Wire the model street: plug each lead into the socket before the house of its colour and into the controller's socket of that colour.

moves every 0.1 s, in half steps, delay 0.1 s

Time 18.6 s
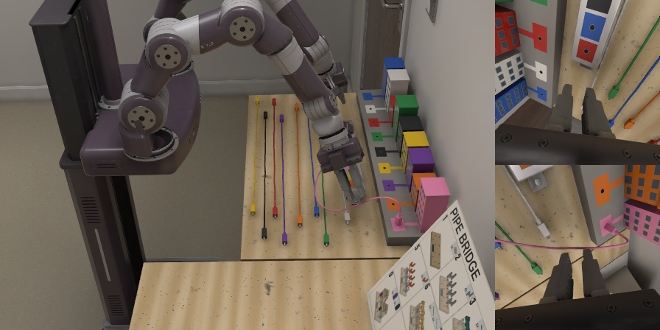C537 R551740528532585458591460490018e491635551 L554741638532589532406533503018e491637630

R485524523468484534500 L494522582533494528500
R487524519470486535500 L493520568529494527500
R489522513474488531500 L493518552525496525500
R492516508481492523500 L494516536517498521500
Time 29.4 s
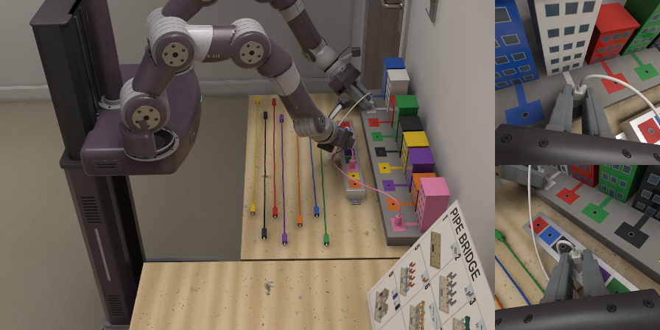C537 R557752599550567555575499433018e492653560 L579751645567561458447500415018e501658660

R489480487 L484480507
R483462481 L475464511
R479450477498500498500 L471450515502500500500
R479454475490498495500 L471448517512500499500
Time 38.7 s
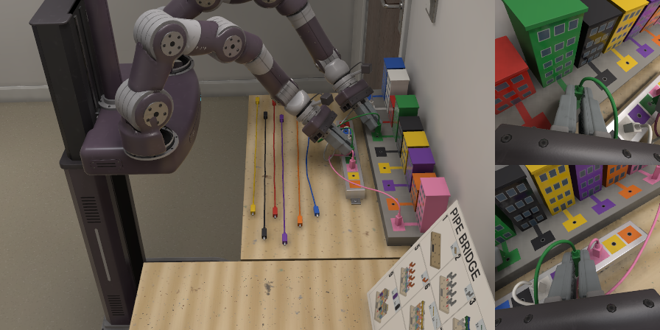C537 R556747583572559463455499411011e477660579 L578746610554560441427499432011e506655644

R498512498 L498510498
R498516498 L498514500
R500518498 L498520498
R500526498 L498526498
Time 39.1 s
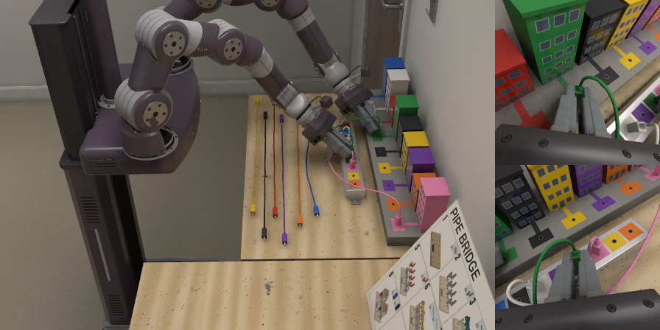C537 R556749583572558463455499411011e477662580 L578749610554560441427499432011e506658644

R500530498 L498530498
R500530498
R500522498
R500510498 L498510498
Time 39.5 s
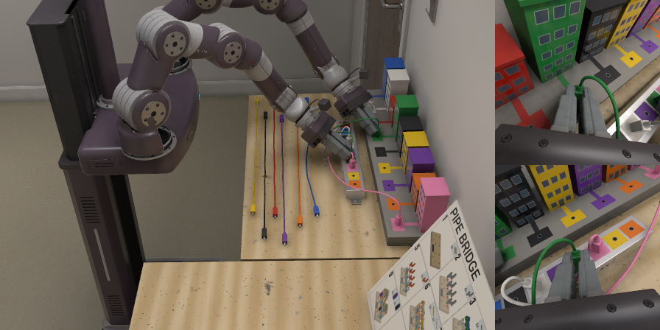C537 R556750583573556462455499411011e478665581 L578750610555558441427500432011e507660644

R500500498 L498500498
R498498498 L498498498
hold
R500504498 L498504498
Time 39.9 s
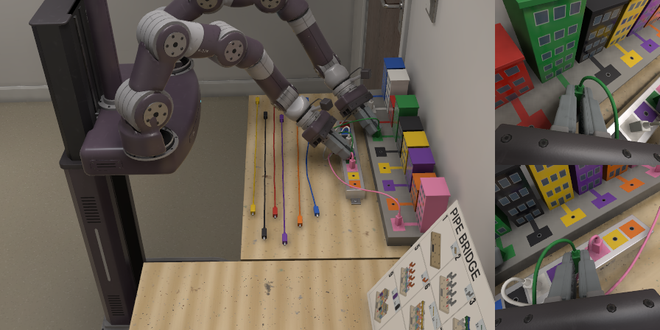C537 R556750583572559463455499411011e478663580 L578750610554560441427499432011e507659644

R500508498 L498508498
R500510498 L498510498
hold
hold
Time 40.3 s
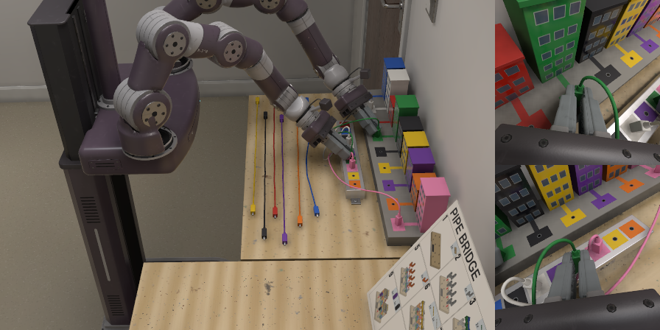C537 R556750583573558462455499411011e478664580 L578750610555559441427499432011e507660644

R500506498 L498506498
R500502498502498504510 L498502498502500502510
R500502498502500502507 L498502498502500502507
R498498500500500500500 L498496498
R488490501 L492488504
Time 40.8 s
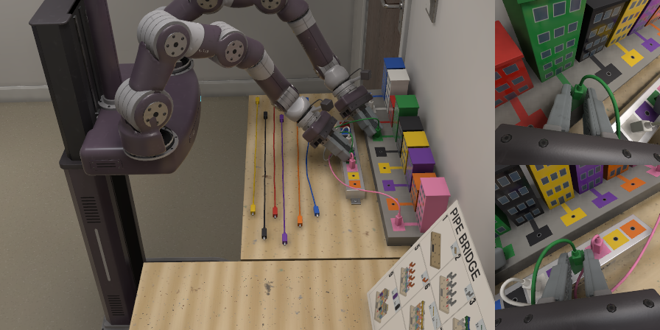C537 R557751583572559463455499411021e478663580 L578751610554560441427499432020e507659644

R482480505 L485480511
R475464511 L481464519
R469452512500500502500 L477452523502500500500
R469450510492492506500 L475450523512500499500
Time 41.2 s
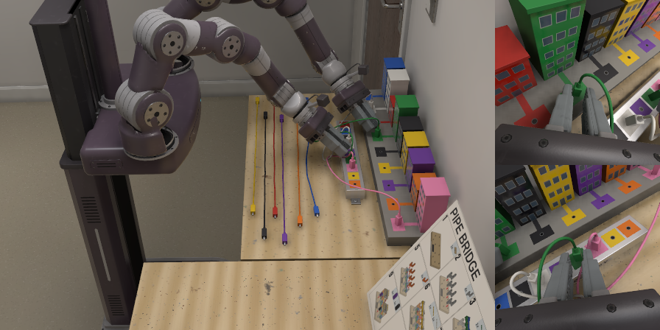C537 R553747584572559463455498410018e475659580 L576747612554560442427499431018e505655645

R474452507482484509500 L477454525522500497500
R474452499475480513500 L474454531532500496500
R472450493469478516500 L470456541540500496500
R471456480463476520500 L464460546546502496500
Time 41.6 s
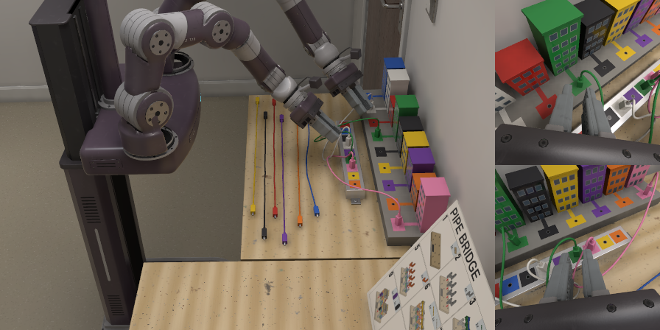C537 R547736586572559464465485407018e470649579 L570736619556567451428511432018e497641645

R474466467461476524500 L459468550552504499500
R478476455459478528500 L457480554554504503500
R483488447458482530500 L457492554552504507500
R485500443460484532500 L457504554550504511500
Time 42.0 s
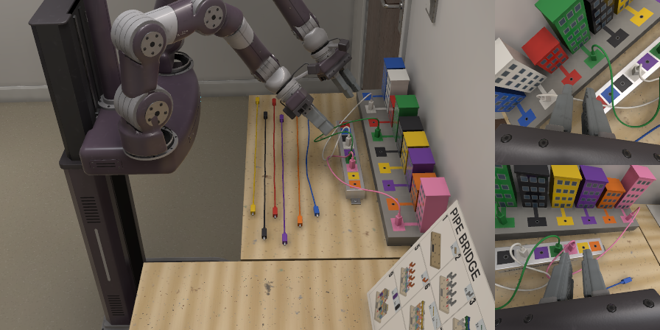C537 R542729580568561459488454412018e467640577 L562730630556579477427536442018e486630643

R487508441462484532500 L455510554547504512500
R487512443464484534500 L455514552547506514500
R485516443466484536500 L455518550545506518500
R485520445468484540500 L457524548543506520500
